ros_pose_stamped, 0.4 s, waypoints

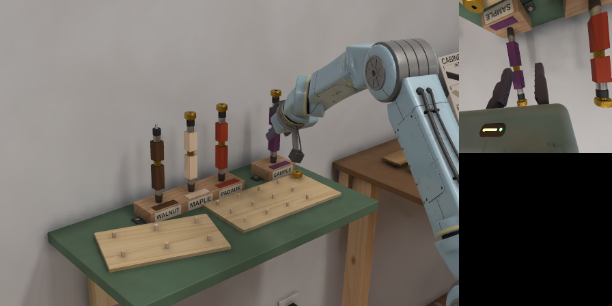R 755 -206 1021, 71 -12 -70, 16 99 -1, 38. Base. Camera -317 831 1598, 70 -60 -39, -64 -77 1
pose: {position: {x: 0.7550, y: -0.2059, z: 1.0214}, orientation: {x: 0.071, y: 0.918, z: -0.035, w: 0.388}}
gripper: {position: 0.0379}
base: {forward: 0.0000, left: 0.0000, turn_left: 0.000}

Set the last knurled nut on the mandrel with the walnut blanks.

pose: {position: {x: 0.7444, y: -0.2739, z: 0.9511}, orientation: {x: -0.004, y: 0.936, z: -0.002, w: 0.352}}
base: {forward: 0.0000, left: -0.0001, turn_left: 0.000}
